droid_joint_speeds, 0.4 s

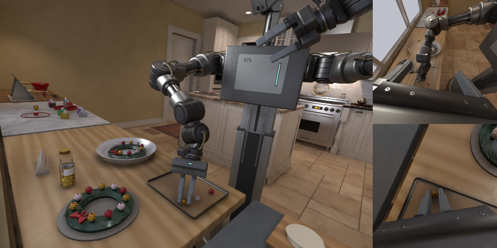R joints 79 15 -113 83 -41 -31 -47, 630 -75 21, 49 16 -86, 31 -95 0, 18. L joints 95 39 -58 111 -63 30 -107, 465 64 477, -7 -83 -56, -95 23 -22, 110. Torso joints 777. Camera 1078 147 389, -85 -46 -25, -49 87 9

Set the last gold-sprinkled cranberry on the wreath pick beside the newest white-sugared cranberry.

[0.02, 0.01, 0.02, 0.04, -0.04, -0.01, 0.03, 0.87, 0.00, 0.00, 0.00, 0.00, 0.00, 0.00, 0.00, 0.00, 0.000]
